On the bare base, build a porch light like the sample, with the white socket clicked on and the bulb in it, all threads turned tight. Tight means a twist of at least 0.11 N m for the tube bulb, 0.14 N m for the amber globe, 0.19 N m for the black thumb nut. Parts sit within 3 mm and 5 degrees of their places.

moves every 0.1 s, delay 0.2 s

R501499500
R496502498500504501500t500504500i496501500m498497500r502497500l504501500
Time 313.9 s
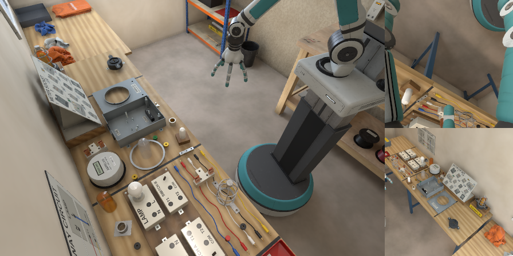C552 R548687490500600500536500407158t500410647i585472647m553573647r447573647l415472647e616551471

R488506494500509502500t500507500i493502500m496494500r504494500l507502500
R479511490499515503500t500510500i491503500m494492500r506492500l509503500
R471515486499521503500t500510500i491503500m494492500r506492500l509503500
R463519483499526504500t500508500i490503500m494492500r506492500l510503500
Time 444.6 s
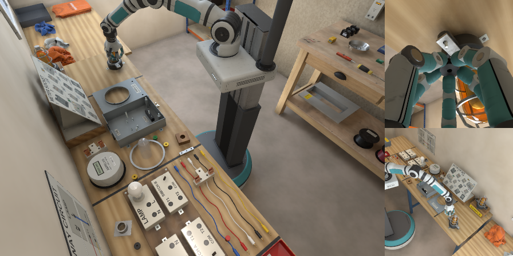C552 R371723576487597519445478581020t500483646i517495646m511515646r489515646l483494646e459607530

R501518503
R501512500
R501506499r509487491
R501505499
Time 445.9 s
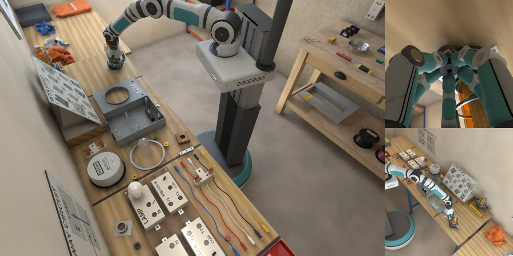C552 R370736578487597519445477581020t500483646i517495646m511515646r489515646l483495646e457619532

Rt500502499i496501498m497497498r503497498l504502498
Rt500499500i501500500m500501500r500501500l500499500
hold
Rt500499500m500501500r499500500l499500500
R501500500500499500500t500499500i501500500m500501500r499500500
Rt500497500i503499500m502502500r498502500l497499500
Rt500494500i506498500m503504500r497504500l494498500
Ri505498500
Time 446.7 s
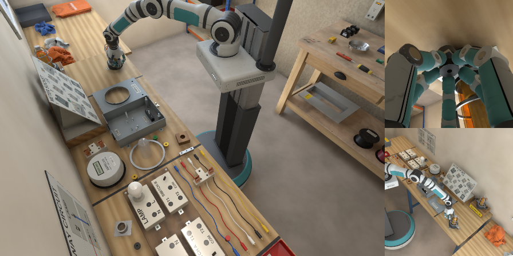C552 R370736578487597518445478580025t500480646i519494647m513518646r487517647l481494647e457619532

Ri503499500m501502500r499502500l497499500
R502496499i501499500
R502487499
R502478496
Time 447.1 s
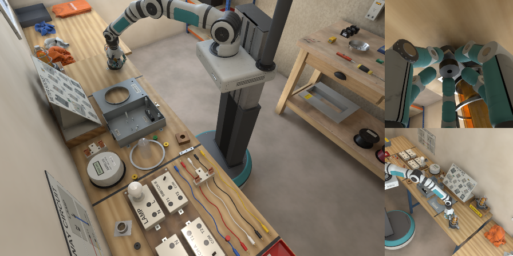C552 R370736578487597518445478580034t500475646i524493646m515520646r485520647l476492647e457619532

R503477480500498500500
R505482464501494498500
R506487457501480495500t500500501
R507491458500467491500
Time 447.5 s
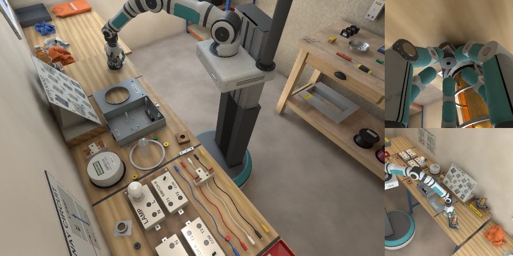C552 R371728573487597518443478579034t500475646i524492646m515521646r485520647l476492647e458611530

R506493461500459489500
R506494461499457489500
R506494462498456490500
R505494462498455491500
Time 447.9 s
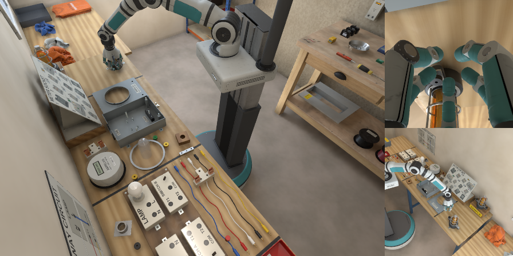C552 R374725553493599513407489534034t500475647i524492646m515521646r485520647l476492647e457602521

R506495462497455492500
R505494461496455492500
R506495462496455493500
R506495462495454494500
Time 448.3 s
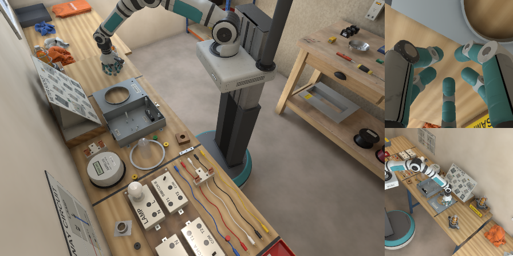C552 R376723536499600506405501468034t500475647i524492646m515521646r485520647l476492647e456599514

R506495462494454495500
R505494462493454496500
R505494462493454496500
R506494462492455497500
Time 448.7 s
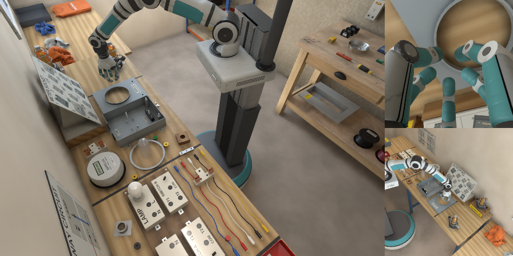C552 R378721519505600499447502415034t500475647i524492646m515521646r485520647l476492647e456597508

R506495463491455498500
R505495462491454499500
R505495462490454499500
R506495462489455500500
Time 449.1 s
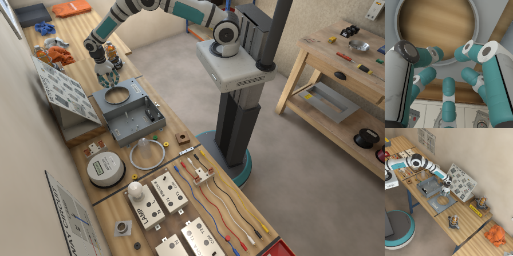C552 R380719503511599493512491401034t500475647i524492646m515521646r485520647l476492647e455597502

R506495461489459501500
R506494460491464502500
R506494459494476501500
R506495460497487501500
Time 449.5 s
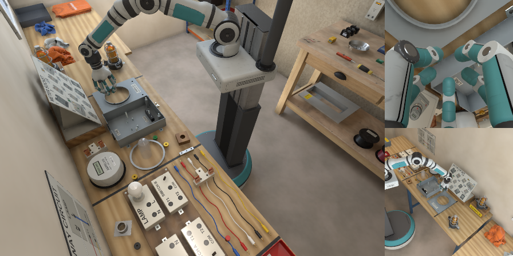C552 R382717485517598487566479428034t500475647i524492646m515521646r485520647l476492647e455597495

R505496467498493501500
R505497475499496501500
R503498487499498500500
hold
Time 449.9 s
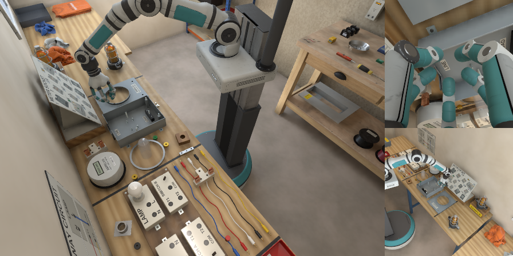C552 R384716471518598487576478439034t500475647i524492646m515521646r485520647l476492647e456596488

R501499501
hold
hold
B500504500
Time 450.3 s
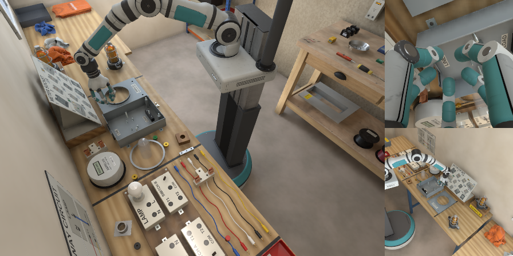C552 R384716470518597486576477439034t500475647i524492646m515521646r485520647l476492647e456596487

B499511500
B498520500
B497528500
B496535500
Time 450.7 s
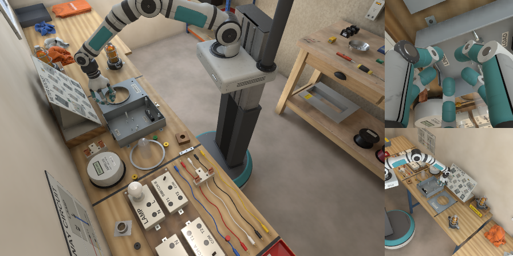C552 R385716468518597486576477439034t500475647i524492646m515521646r485520647l476492647e457596486

B496542500
B495548500
B495553500
B494557500
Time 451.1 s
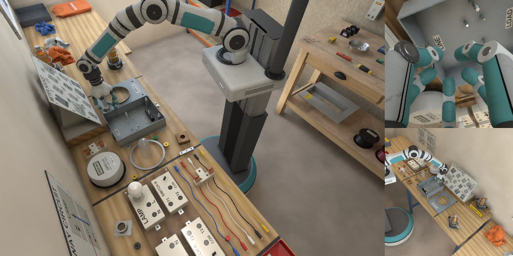C552 R394716450518597486576477439034t500475647i524492646m515521646r485520647l476492647e466596468

B494561500
B494563499
B494565499
B493565500
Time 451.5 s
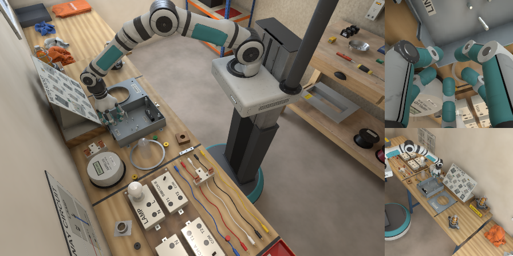C552 R404716430518597486576477439034t500475647i524492646m515521646r485520647l476492647e474596451

B493565500
B494563500
B494561500
R500499501 B494557500
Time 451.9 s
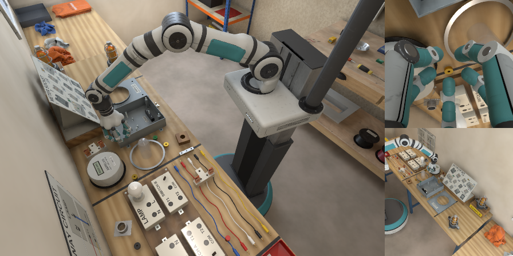C552 R418716402518597486576477439034t500475647i524492646m515521646r485520647l476492647e490596420

B495552500
B495547500
B496541500
B496534500
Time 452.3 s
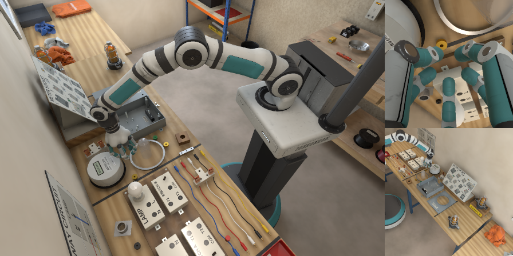C552 R427716383518597486576477439034t500475647i524492646m515521646r485520647l476492647e498596403

B497526500
B498519500
B499511500
hold
